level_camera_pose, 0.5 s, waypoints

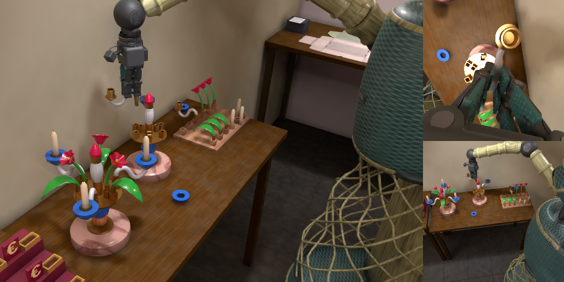R -196 601 1224, 1 100 0, -50 0 87, 11. Base. Camera 885, 4 53 85, 100 -8 0
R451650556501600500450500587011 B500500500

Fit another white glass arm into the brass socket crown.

R453665547499600499436501577000
